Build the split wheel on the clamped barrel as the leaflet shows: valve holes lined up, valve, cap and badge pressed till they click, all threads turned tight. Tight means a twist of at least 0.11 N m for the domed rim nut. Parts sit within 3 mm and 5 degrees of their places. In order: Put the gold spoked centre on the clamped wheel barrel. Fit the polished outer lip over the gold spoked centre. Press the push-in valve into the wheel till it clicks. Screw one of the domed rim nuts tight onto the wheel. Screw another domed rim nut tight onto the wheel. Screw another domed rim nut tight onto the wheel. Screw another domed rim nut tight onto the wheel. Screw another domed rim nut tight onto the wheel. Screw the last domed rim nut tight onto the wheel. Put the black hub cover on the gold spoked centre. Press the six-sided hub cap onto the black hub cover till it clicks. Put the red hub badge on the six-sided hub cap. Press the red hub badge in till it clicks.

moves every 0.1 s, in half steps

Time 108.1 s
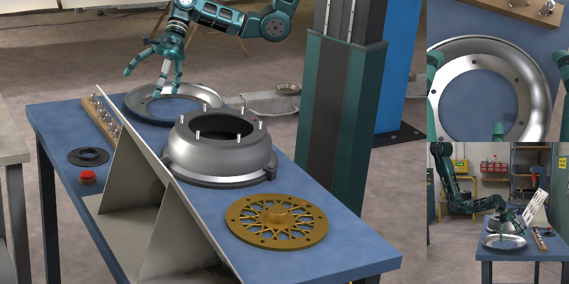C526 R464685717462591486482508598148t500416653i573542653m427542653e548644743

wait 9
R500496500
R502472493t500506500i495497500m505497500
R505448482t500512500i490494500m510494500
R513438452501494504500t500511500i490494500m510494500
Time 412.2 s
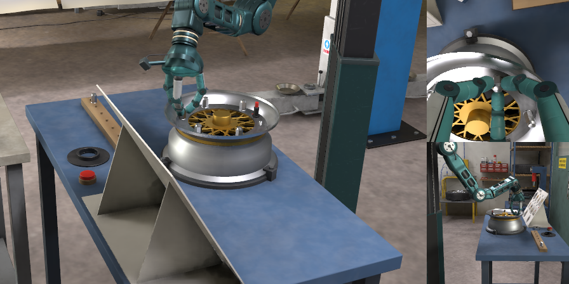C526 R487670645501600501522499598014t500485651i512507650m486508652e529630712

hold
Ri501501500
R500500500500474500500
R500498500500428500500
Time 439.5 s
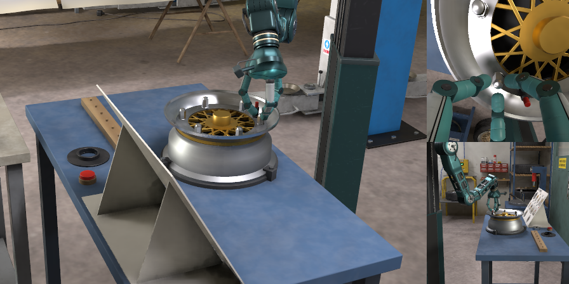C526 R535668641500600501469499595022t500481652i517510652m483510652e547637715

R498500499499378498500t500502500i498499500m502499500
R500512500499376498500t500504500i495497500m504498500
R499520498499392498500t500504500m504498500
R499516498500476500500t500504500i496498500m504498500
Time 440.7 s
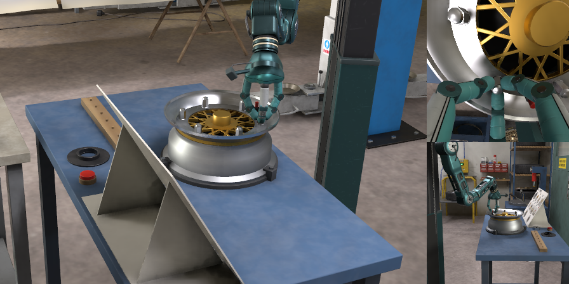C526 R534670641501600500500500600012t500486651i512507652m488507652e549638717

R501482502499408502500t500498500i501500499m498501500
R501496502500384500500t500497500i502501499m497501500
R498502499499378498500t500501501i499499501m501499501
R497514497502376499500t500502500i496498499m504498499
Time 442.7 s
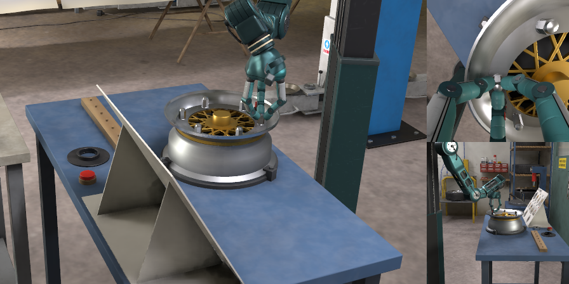C526 R534670641500600500408500540010t500487651i511506651m489507651e541631707

R500512500500564500500t500504499i494496498m506497498
R501512502502614499500t500505498i493496497m507496497
R502508499502626499500t500508497i490495495m509495496
R502506499500628500500t500508496i490494494m510494495
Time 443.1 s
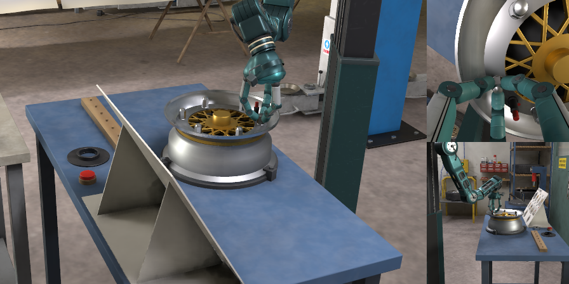C526 R534670641500600501448499585011t500486652i512507652m488507652e545636714

R502504499498620501500t500506497i492495496m508496496
R502494499498578501500t500502499i497498499m503499499
R502486499498524501500t500499500i501500500m499500500
R500484500498458501500t500499500i501501500m499501500
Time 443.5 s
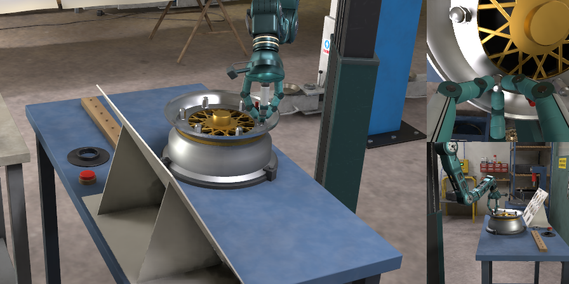C526 R534670641501600501499499600013t500485652i513508653m488507652e549638717

R500486500498410501500t500498500i501501499m498501500
R498494501498384501500t500497500i502501500m497502500
R498500499498378501500t500502500i498499500m501499500
R498512499500376500500t500504498i495497498m505497498
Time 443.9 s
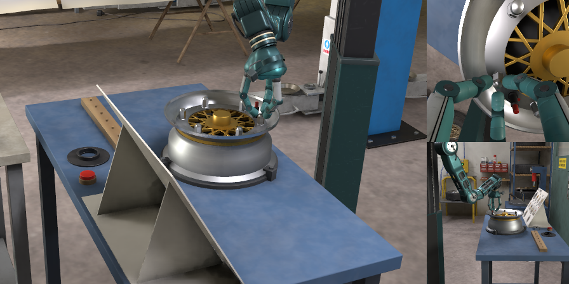C526 R534668641500600500432500573016t500484652i514508652m486508652e544634711

R499522498500384500500t500514493i482490489m517490490
R501518498499426498500t500499501i501500501m501499501
R502512499501472498500t500502499i495497498m504498498
hold
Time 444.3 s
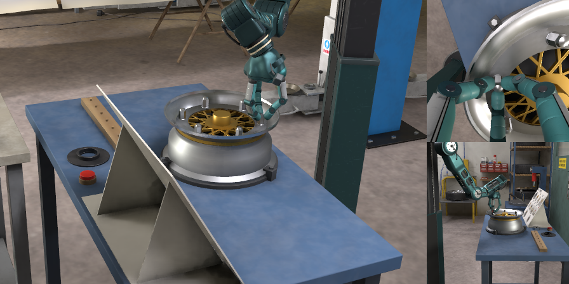C526 R534670641500600499403500526012t500486652i513507652m488507652e540630705

Rt500505498i492495496m506497497
R500506500500510500500i491495496m507496497
R500506500501550502500t500506498i491495495m508495496
R500506500501596502500i490494495m510495495
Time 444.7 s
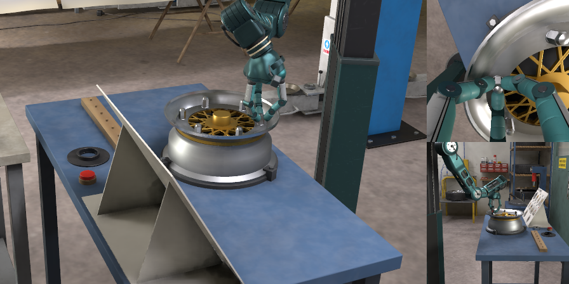C526 R534670641500600500408500538011t500487651i512507652m488507651e541631706

R500506500501620502500t500507496i489494494m511494494
R500506500500626500500t500508496i488493493
R500506500500628500500t500509496i487493493m512493493
R500504500498620501500t500507497i490494495m510495495
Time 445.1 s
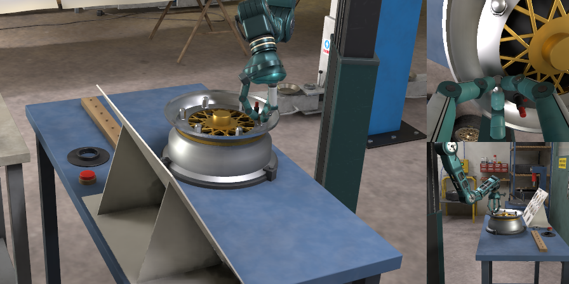C526 R534670641501600501468499595010t500487651i512507651m489507651e547637715

R502494499498576501500t500502499i496498498m503498498
R502486499498522501500t500499500i501500500m499500500
R500484500499458502500t500499500i501501500m499501500
R500486500499410502500t500498499i501501499m498501500
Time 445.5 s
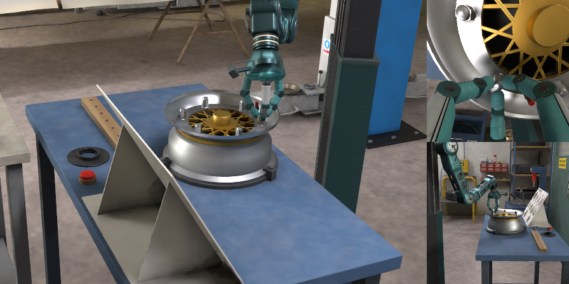C526 R534669641500600501488499599012t500486651i513507652m488507651e549637716

R498494501498386501500i502501500m498501500
R498500499499378498500t500501502i499499501m500500502
R498514499499376498500t500501502i498499501m501499502
R499522496499392498500t500503501m502499501
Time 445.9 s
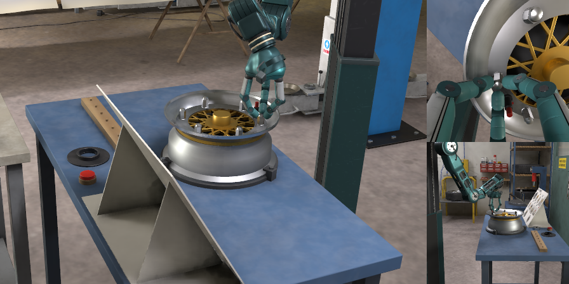C526 R534669641500600500417499556014t500485653i513508653m487508653e542633709

R499516498499474498500t500503498i495497498m504498498
R500506500500564500500t500506496i491495495m508495495
R501502502500614500500t500507497i490494495m511494494
R502500501500624500500t500508497m511493494
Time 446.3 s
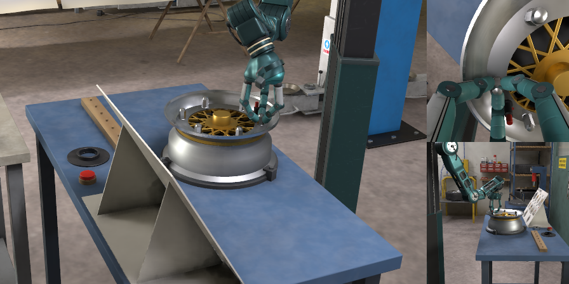C526 R534671641500600501431500573011t500486652i511507652m488507652e544634712

R502500501500624500500t500509497i489494495m512493494
R502498499499616502500t500507497i491495496m509495496
R502490499499576502500t500502499i497498499m503498499
R502482499498522501500t500499500i501500500m499500500
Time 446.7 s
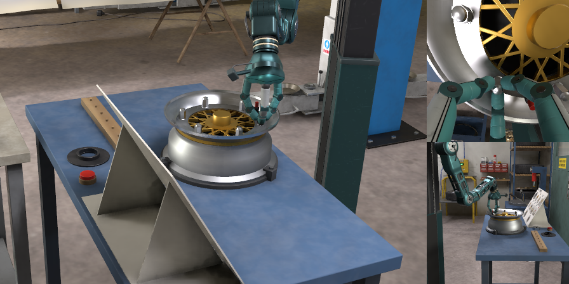C526 R534671641500600501499499600011t500486652i512507653m488507653e550638717

R502480499500456500500t500498499i501501499m499501499
R500486500500408500500t500498499i501501498m498501499
R498496501500382500500t500497500i502501499m497502500
R498502499498376501500t500502501i498499501m502499501
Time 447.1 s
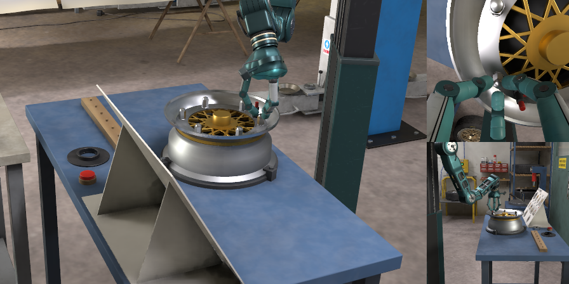C526 R534668641500600501450499586015t500484652i513508652m486508652e546635713

R498512499500376500500t500502499i496498498m504498498
R500522500499394498500t500513494i483490490m517490490
R500516500499474498500t500501500i499499500m501499500
R502510499502564499500t500504499i495497498m506497498
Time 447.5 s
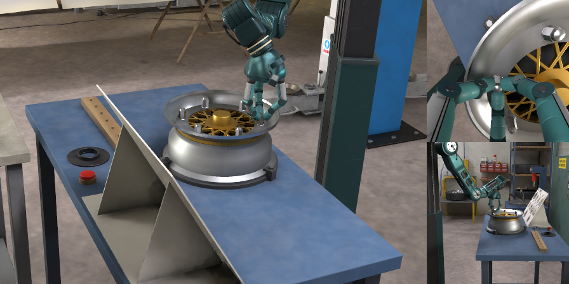C526 R534670641500600499409500541010t500487651i511506651m488507651e541631707

R502512501502614499500t500505498i494496497m507496497
R502508499502626499500t500507497i491495495m509495495
R501506502500628500500i490494495m510494495
R502504499498618501500t500505497i492496496m508495496
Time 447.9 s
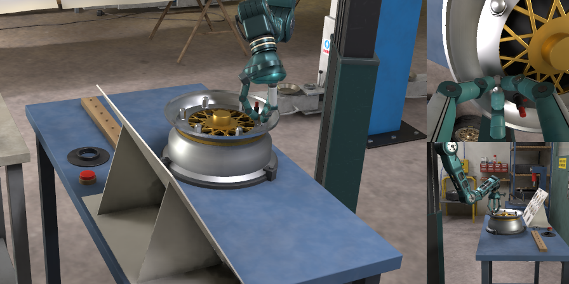C526 R534670641500600501468499595010t500486652i511507651m488507651e547637715

R502496499498576501500t500502499i497499499m503498499
R502488499498524501500t500499500i501500500m499500500
R500484500498460501500t500499500i501501500m499501500
R500486500498410501500t500498500i501501500m498501500
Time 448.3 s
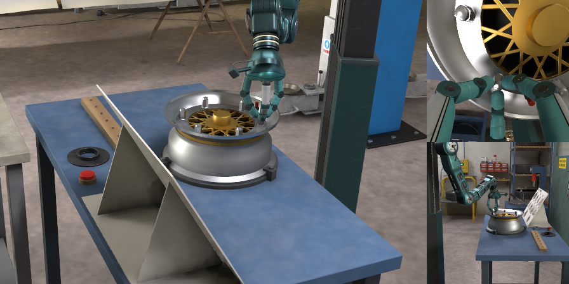C526 R534669641500600500488500599013t500485652i513507652m488507652e549637716

R498494501500384500500t500497500i502501500m497502500
R498500499500376500500t500501501i499499501m501499501
R498512499500376500500t500503499i496498498m504498498
R499522498499392498500t500513494i483490490m517490490
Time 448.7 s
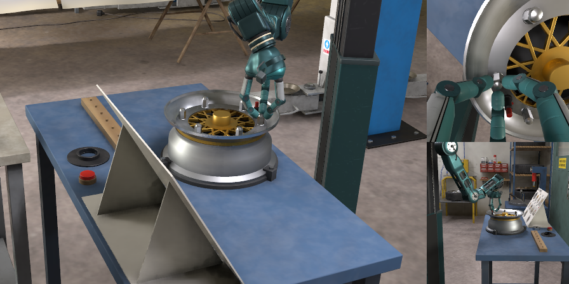C526 R534669641499600500417499556013t500485652i513507652m488507652e543633709

R499518498499474498500t500502500i500500501m501499500
R502510499500564500500t500503499i494497498m505497498
R502510499502616499500t500504498i493496497m507496497
R502508499500626500500t500506497i490494495m509495496
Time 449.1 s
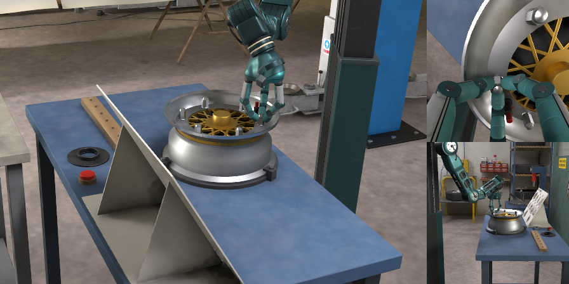C526 R534671641500600501431500572011t500486651i512507652m488507651e544634711

R500506500500628500500t500507497i490494494m509495495
R502504499498618501500i489494494m510494495
R502504499498578501500t500508496i488493493m511494494
Rt500509496i487493493m512493494
